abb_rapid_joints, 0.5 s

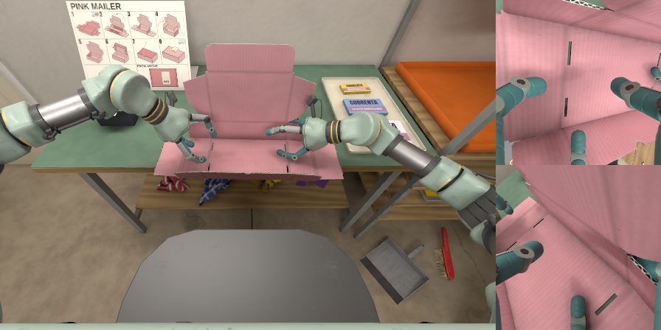R joints 51 45 -59 97 -97 45 -81, 575 -93 51, 37 80 -48, 34 -59 -73, 79, tips 0 -49 147, 41 25 146, -40 23 147. L joints 76 46 -78 104 -113 76 -20, 527 132 68, 17 -48 -86, 55 -68 48, 75, tips 0 46 147, 39 -23 147, -39 -23 146. Torso joints 257. Base. Head 0 52. Camera 99 0 526, 61 0 -79, 0 -100 0
T_ROB_R: MoveAbsJ [50.9,44.6,-59.1,96.8,-96.9,44.6,-81.3], vmax, fine, tool0;
T_ROB_R: g_MoveTo 79.2;
T_ROB_R: Set_thumb [0.0,-48.6,146.6];
T_ROB_R: Set_index [41.3,25.4,146.4];
T_ROB_R: Set_middle [-39.8,22.5,146.7];
T_ROB_L: MoveAbsJ [75.7,46.3,-78.4,104.3,-112.9,75.6,-19.8], vmax, fine, tool0;
T_ROB_L: g_MoveTo 75.0;
T_ROB_L: Set_thumb [0.0,45.7,146.6];
T_ROB_L: Set_index [39.3,-22.6,146.7];
T_ROB_L: Set_middle [-39.3,-22.8,146.5];
Set_torso [257.2];
Set_base [0.0,0.0,0.0];
Set_head [0.0,52.0];

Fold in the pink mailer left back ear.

T_ROB_R: MoveAbsJ [49.3,44.3,-58.8,96.6,-96.4,43.2,-81.9], vmax, fine, tool0;
T_ROB_R: g_MoveTo 90.2;
T_ROB_R: Set_thumb [0.0,-48.7,146.6];
T_ROB_R: Set_index [37.3,24.4,146.4];
T_ROB_R: Set_middle [-55.0,38.0,144.9];
T_ROB_L: MoveAbsJ [71.3,49.4,-73.1,78.1,-81.6,80.3,-94.9], vmax, fine, tool0;
T_ROB_L: g_MoveTo 62.2;
T_ROB_L: Set_thumb [0.0,38.9,145.4];
T_ROB_L: Set_index [30.1,-17.1,145.7];
T_ROB_L: Set_middle [-30.5,-18.3,145.3];
Set_torso [255.7];
